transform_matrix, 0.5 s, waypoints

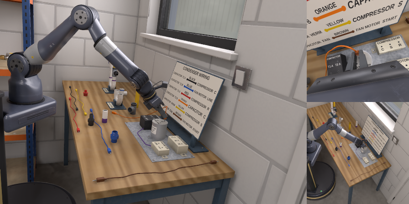R 275 -625 118, 44 -48 -76, -73 -68 0, 11. Base. Camera -786 -927 517, 90 31 -30, 36 -93 12
matrix: 0.520 -0.729 0.445 0.275 -0.551 -0.684 -0.477 -0.625 0.652 0.003 -0.758 0.118; gripper: 0.011
base: 0.000 0.000 0.000

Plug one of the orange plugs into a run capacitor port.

matrix: 0.522 -0.729 0.443 0.276 -0.553 -0.685 -0.475 -0.625 0.649 0.002 -0.760 0.111; gripper: 0.000
